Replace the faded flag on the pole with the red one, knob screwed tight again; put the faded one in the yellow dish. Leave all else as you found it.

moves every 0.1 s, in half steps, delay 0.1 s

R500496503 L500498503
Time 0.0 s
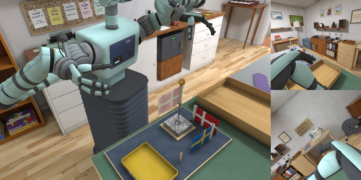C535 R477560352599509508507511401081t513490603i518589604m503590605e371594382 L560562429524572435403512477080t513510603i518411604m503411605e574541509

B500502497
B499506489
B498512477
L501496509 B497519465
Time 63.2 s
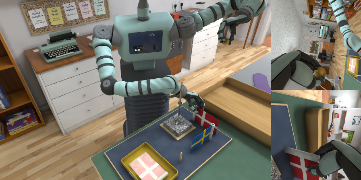C535 R566650413541571442582500557012t513528605i518553605m503551605e459622436 L583567423478574437591539514017t513476604i520445605m505448605e632550522

R502502496t500505500i500495500m500495500
Rt500505500i500495500m500495500
Rt500505500i500495500m500495500
Rt500505500i500495500m500495500
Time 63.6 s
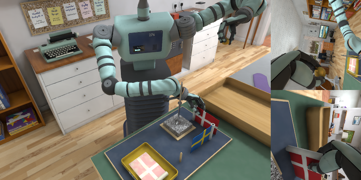C535 R567651413541571442582500557002t513533605i518547605m503546606e459622436 L584567423478574437591539514017t513476604i520445605m505448605e632550522

R497498502t500501500i500495500m501500500
Rt500505498i500498499m500498499
Rt501510496i500496498m500497498
Rt501516494i499493497m500495498
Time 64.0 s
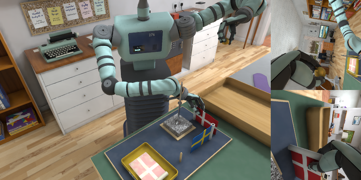C535 R566651413541571442582500557000t513534605i518546606m503545606e459623436 L583567423478574437591539514017t513476604i520445605m505448605e632550522

Ri499492496m501495497
Ri499491496
R497494502
R498482501m500495498
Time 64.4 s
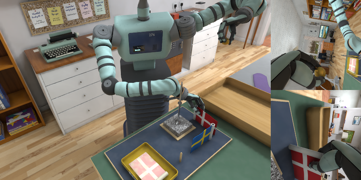C535 R566651413541571442582500557000t513535604i517545605m504545605e459623436 L584567423478574437591539514017t513476604i520445605m505448605e632550522

R498470501
R498456501e500462476
R498442501e500448468
R498432504e503454473
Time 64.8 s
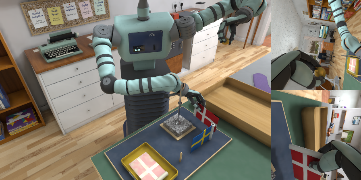C535 R567642413541571442582500557000t513535604i517545605m503545605e459616432 L584567423478574437591539514017t513476604i520445605m505448605e632550522

R498424504
R497416502
R496408501498498501500
R489402498494496499500
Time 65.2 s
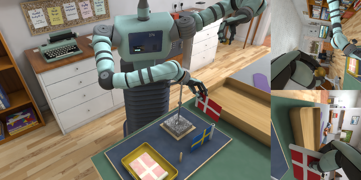C535 R566625413541571442582501558000t513535604i517545605m503545605e459606427 L584567423478574437591539514017t513476604i520445605m505448605e632550522

R479396495492494496500
R473394493492492496500
R467396492492492496500
R463396489492494496500e474438484
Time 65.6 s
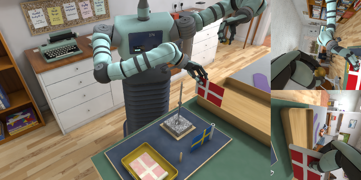C535 R561602411546566440578502562000t513535604i517545605m503545605e455594423 L583567423478574437591539514017t513476604i520445605m505448605e632550522

R459398487490494497500
R452404485490492497500
R446412482492492496500
R437440481493494497500
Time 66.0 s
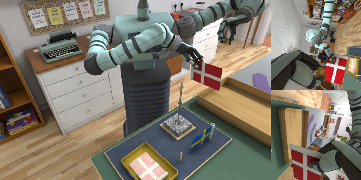C535 R551581407550561439575504566000t513535604i517545605m503545605e447582421 L584567423478574437591539514017t513476604i520445605m505448605e632550522

R436472479493494497500
R454502484493496497500
R478518493
R493514500
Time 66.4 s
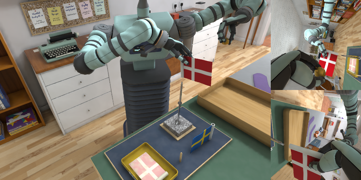C535 R542580404553557438573506568000t513535604i517545605m503545605e439583421 L583567423478574437591539514017t513476604i520445605m505448605e632550522

R500502503500498500500
hold
R497496502500500500500
R494498502
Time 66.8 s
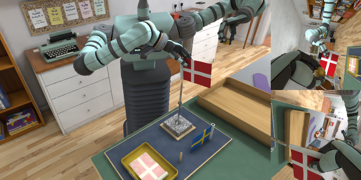C535 R542581404553558438573506568000t513535604i517545605m503545605e438584421 L584567423478574437591539514017t513476604i520445605m505448605e632550522

R496502501496500498500
R497508500493500497500
R497510500
R497510502497500500500
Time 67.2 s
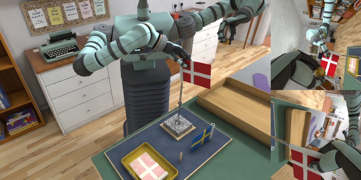C535 R542583403554555436573507568000t513535604i517545605m503545605e437586421 L583567423478574437591539514017t513476604i520445605m505448605e632550522

R496510505
R495510506
R495512506
R495512503
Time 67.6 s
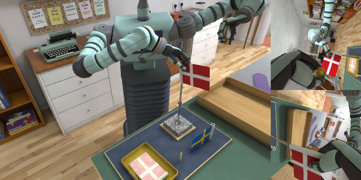C535 R541586404554555436573508568000t513535604i517545605m503544605e436588422 L583567423478574437591539514017t513476604i520445605m505448605e632550522

R500510500504500502500
R502508499506500505500
hold
hold
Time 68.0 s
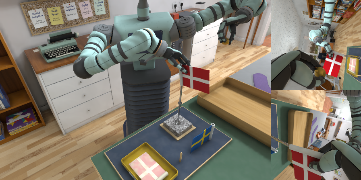C535 R542588404553558438573507568000t513535605i517546605m503544605e437588422 L584567423478574437591539514017t513476604i520445605m505448605e632550522

hold
R501504494508500504500
R505514489514500510500
R506524491515500514500
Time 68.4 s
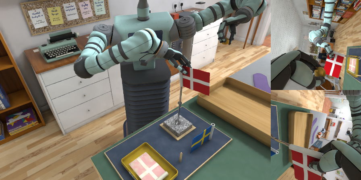C535 R542590402551563441572506569000t513535605i517546605m503544605e439587421 L583567423478574437591539514017t513476604i520445605m505448605e632550522

R505530494514500512500
R504540495511502509500
R499550498507500507500 L495496503
R496552501
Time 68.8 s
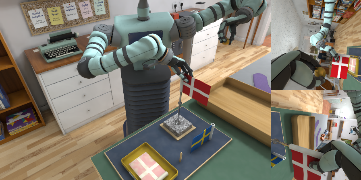C535 R544600401545571447572506569000t513535605i517546605m503544605e442589422 L584567423478574437591539514017t513476604i520445605m505448605e632550522

R497552502501500502500
R497544502
R498532501
R498520501
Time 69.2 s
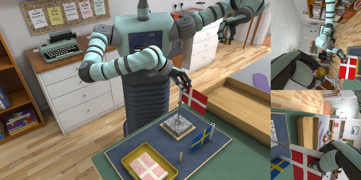C535 R544610401545572447572506569000t513535605i517546605m503544605e441595423 L583567423478574437591539514017t513476604i520445605m505448605e632550522

R497512502
hold
hold
hold
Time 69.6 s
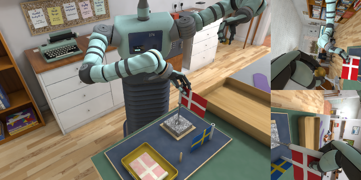C535 R544612401545572447572506569000t513535605i517546605m503544605e441596423 L583567423478574437591539514017t513476604i520445605m505448605e632550522

Rt501507498i500495499m500498499
Rt499500500i500499500m500499500
R495494503t500499500i500501500m500501500
R496494505t500499500i500502500m500502500
R495492506t500498499i500502499m500503499
R493490507t500498500i500503500m500503500
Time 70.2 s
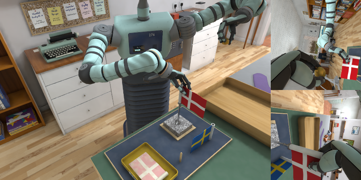C535 R543611401545572447572506569002t513533605i517548606m503546606e440596423 L583567423478574437591539514017t513476604i520445605m505448605e632550522

R491488509t500491500i500508500m500508500
R491484511t500486500i500513500m500513500
R486480515t500482500i500517500m500515500
R484474519t500481500i500518500m500516500 L497498502
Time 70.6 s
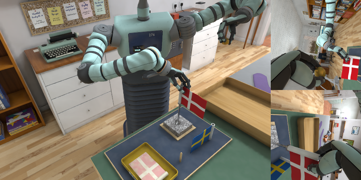C535 R542609403545572447572506569021t513523605i517557605m503556605e439595423 L583567423478574437591539514017t513476604i520445605m505448605e632550522

R479468522t500481500i500519500m500516501 L489502498504500499500
R475464527t500483500i500516500m500518500 L475508493509500496500
R465460530i500509500 L456518482517500493500
R452462529 L438526475526500491500
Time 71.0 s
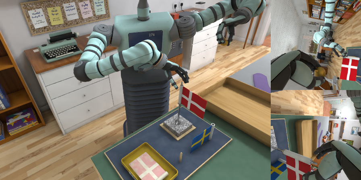C535 R537602408545572447572506569063t513502605i517579606m503576606e434591423 L580569422479578441592537516017t513476604i520445605m505448605e634551516

R431482520 L424532469530500491500
R414504510 L414534465533500488500e498522374
R405514504 L411536465533500488500e482516368
R403514505 L412538467532500487500e468510373
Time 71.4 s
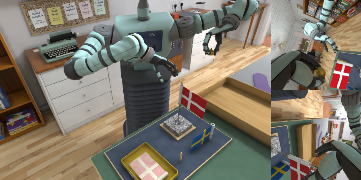C535 R522600412545572447572506569070t513498605i517581606m503581605e418593428 L564578415486591462594525523017t513476604i520445605m505448605e633556490

R404510510 L415542467534500486500
R408506512 L421544468533500488500
R419502511 L431548473532500490500
R435500509 L445550478527500490500
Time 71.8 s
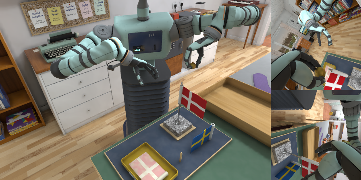C535 R502602413545572447572506569070t513498605i517581606m503581605e400594438 L546588409495599487596509527017t513476604i520445605m505448605e622558466

R451500508 L466540487519500492500
R467498506 L487526495511500495500
R486498505 L497510502
R498498504
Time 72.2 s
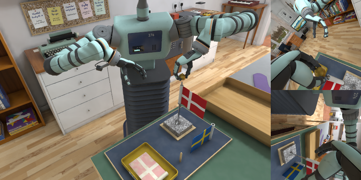C535 R492603415545572447572506569070t513498605i517581606m503581605e394593444 L539597406500600500596500527017t513476604i520445605m505448605e617559458

L502498503
hold
hold
hold
L501496502
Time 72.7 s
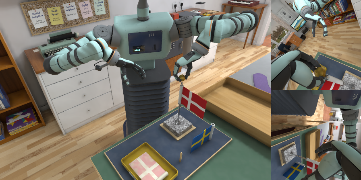C535 R492603415545572447572506569070t513498605i517581606m503581605e394593444 L540597406500600500596500527017t513476604i520445605m505448605e617559459

R501496502 L504496502
hold
R501498502
L500496503
hold
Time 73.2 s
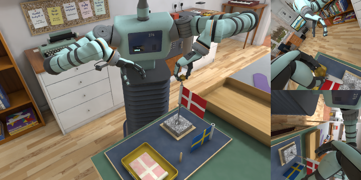C535 R492603414545572447572506569070t513498605i517581606m503581605e394593443 L540597406500600500596500527017t513476604i520445605m505448605e617559459

L498500501
L500504500
L500508500
L500510503
L500510503
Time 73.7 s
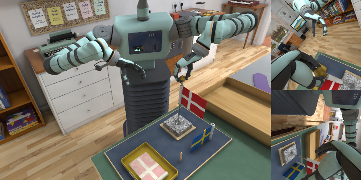C535 R492603415545572447572506569070t513498605i517581606m503581605e394593443 L540599406500600500596500527017t513476604i520445605m505448605e617560458

L500508503
L500504503
L501502502
L500500503500504500500
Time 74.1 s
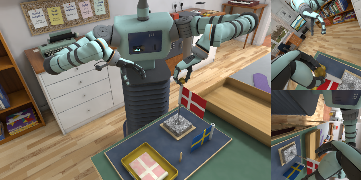C535 R492603415545572447572506569070t513498605i517581606m503581605e394593443 L540601406500600500596500527017t513476604i520445605m505448605e617561458

L497498507500514500500
L497498507500530500500
L499498506500548500500
L501500504500570500500
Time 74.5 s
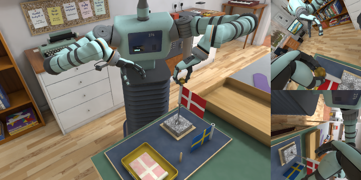C535 R492603414545572447572506569070t513498605i517581606m503581605e394593443 L540601406500600500599500511017t513476604i520445605m505448605e615562456

L501500504502590499500
L500498503502602499500
L500498503500606500500
L500498503500606500500
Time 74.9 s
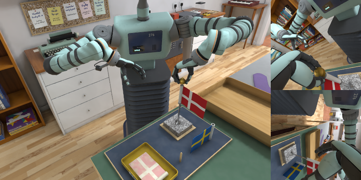C535 R492603414545572447572506569070t513498605i517581606m503581605e394593443 L540601406500600500584500445017t512476604i520446605m505448605e602561446

L501498504499606498500
L502500503499606498500
L502498503499606498500
L502498503500606500500
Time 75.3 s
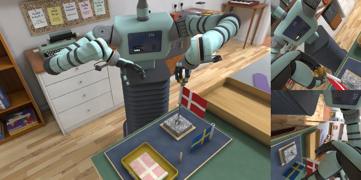C535 R492603415545572447572506569070t513498605i517581606m503581605e394593443 L540601406500600500519500402017t512476604i520446605m505448605e583552440

L502498503500606500500
L504498502498606501500
L504498502498606501500
L501498502500606500500
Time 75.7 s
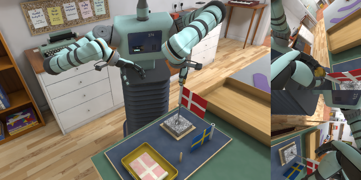C535 R492603415545572447572506569070t513498605i517581606m503581605e394593443 L540601406500600500443500418017t512476604i520445605m505448605e570540442

L501498502500606500500
L501498502500606500500
L501498502500604500500
L501498502500604500500
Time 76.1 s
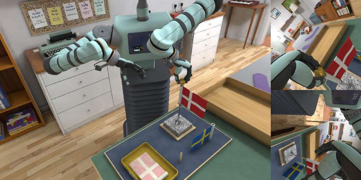C535 R492603415545572447572506569070t513498605i517581606m503581605e394593443 L540601406500600500401500484017t512476604i520445605m505448605e571532447

L501498502500604500500
L501498502501604502500e568494523
L503498500501604502500
L501498502500604503500
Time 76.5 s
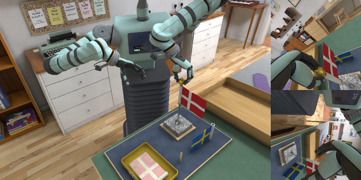C535 R492603415545572447572506569070t513498605i517581606m503581605e394593443 L540601406500600500420500560017t512476604i520445605m505448605e585530453

L500498503500604503500
L500498503500604500500
L500498503500604500500
L500498503501596502500
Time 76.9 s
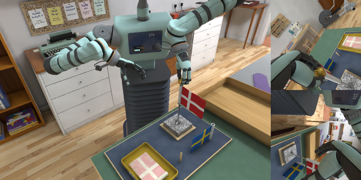C535 R492603415545572447572506569070t513498605i517581606m503581605e394593443 L540601406501600500487500599017t512476604i520445605m505448605e604535460

L500498503501582502500
L498498501498556501500
L497496500498526501500
Lt503485496
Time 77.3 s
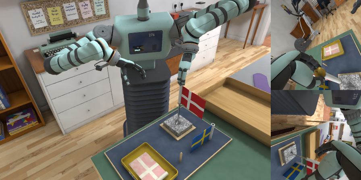C535 R493603415545572447572506569070t513498605i517581606m503581605e394593443 L540601406500600500538500592017t512476604i520446605m505448605e612540464

hold
hold
L500498503
Lt501492498i500504499m500504499
L500498503500498500500t500500499i500501500m500501500
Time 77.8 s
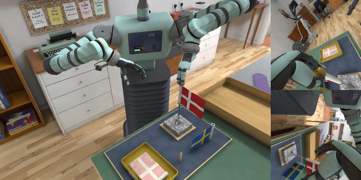C535 R492603415545572447572506569070t513498605i517581606m503581605e394593443 L540601406500600500539500592017t513477604i520445605m505448605e612540464

L498498504500496500500t500501500i500499500m500499500
L497500502500494500500t500501500i500498500m500498500
L498500504500484500500t500501500i500497500m500497500
L500498503500468500500t501502500i500497500m500497500
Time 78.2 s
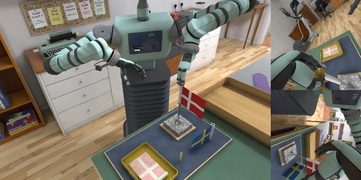C535 R492603414545572447572506569070t513498605i517581606m503581605e394593443 L540601406500600500533500594022t512479604i520444605m505445606e612540464

L500496503500444500500t501505500i500496500m500493499
L500498503502416499500t501504500m500492499
L498498501500398500500t500502500i500497500m500495500e415462460
L498496501499390498500m500499500
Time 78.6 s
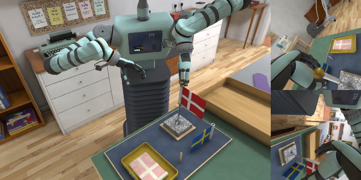C535 R492603415545572447572506569070t513498605i517581606m503581605e394593443 L540601406499600501477499597031t513483604i520440605m505438605e600534458

L498496501499390498500
L501496502499390498500m500501500
L502496503500392497500
L502498503502392499500
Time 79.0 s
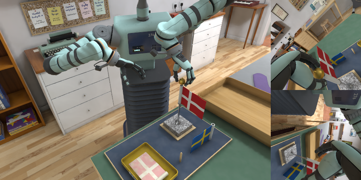C535 R492603414545572447572506569070t513498605i517581606m503581605e394593443 L540601406500600500413500549031t513483604i520439605m505439605e581530451

L501498502500392500500
L500498503499392498500
L502498503499392498500
L502498503500394500500
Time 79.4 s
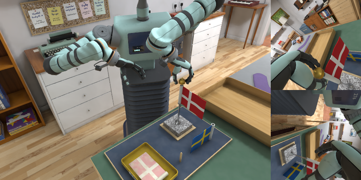C535 R492603414545572447572506569070t513498605i517581606m503581605e394593443 L540601406500600500405500468031t513483604i520439605m505439605e569535445

L502498503500394500500
L502498503500394500500
L502498503500394500500e531552478
L504498502500394500500
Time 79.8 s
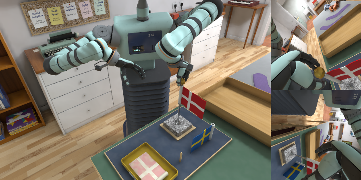C535 R492603414545572447572506569070t513498605i517581606m503581605e394593443 L539601406500600500458500409031t513483604i520439605m505439605e572544441

L505498504500392500500
L503498505498392501500
L502498503498392501500
L502498503500392500500
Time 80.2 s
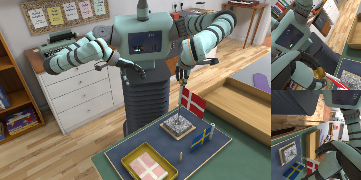C535 R492603414545572447572506569070t513498605i517581606m503581605e394593444 L540601406501600500538500407031t513483604i520439605m505439605e589556441

L502498503498392501500
L501498504498392501500
L500498503498392501500
L500496503497392502500
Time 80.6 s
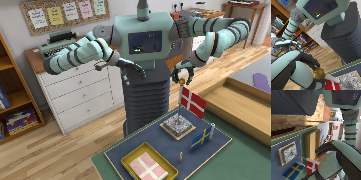C535 R492603415545572447572506569070t513498605i517581606m503581605e394593444 L540601406501600501593499464031t513483604i520439605m505439605e608564449

L498496504497400502500
L498496504497416502500
L497496502500444503500
L497496502500476503500
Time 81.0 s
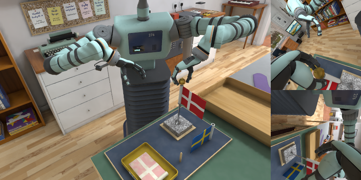C535 R492603415545572447572506569070t513498605i517581606m503581605e394593443 L540601406500600500597500525031t513483604i520439605m505439605e617563458

hold
hold
hold
Lt500495500i500505500m500504500
L501498504
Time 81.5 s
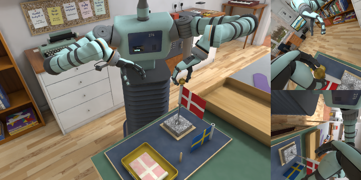C535 R492603414545572447572506569070t513498605i517581606m503581605e394593443 L540601406500600500596500528031t513483604i520439605m505439605e618563458

Li500505500m500504500
Lt500496500i500505500m500505500
L501498502500502500500t500501500i500505500
L501498502500506500500i500505500m500505500
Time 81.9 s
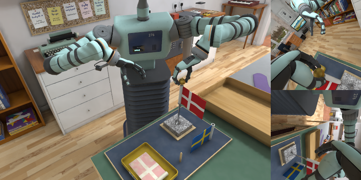C535 R492603415545572447572506569070t513498605i517581606m503581605e394593443 L540601406500600500596500527021t513478605i520445606m505444605e618563458

L500496503500518500500t500496499i499502499m500501499
L500498503500536500500t501489497i499505498m500503498
L501498502500566497500t501483495i498507497m500506497
L501498502500594497500
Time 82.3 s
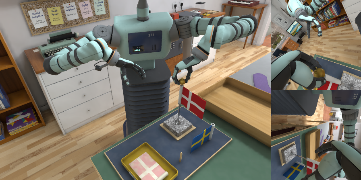C535 R492603415545572447572506569070t513498605i517581606m503581605e394593443 L540601406500600500600500506019t513477604i520446605m505445605e614564454

L500498500500608500500i499508498m500508497
L498496501498610501500t500486496
L498496501500610500500
L500498503499610498500
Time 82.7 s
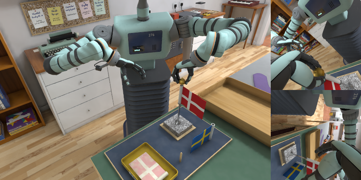C535 R492603414545572447572506569070t513498605i517581606m503581605e394593443 L540601406500600500574500433018t514476604i520447605m506445605e598561443

L500498503499610498500
L500496503499610498500
L498496501499610498500
L500496503499610498500
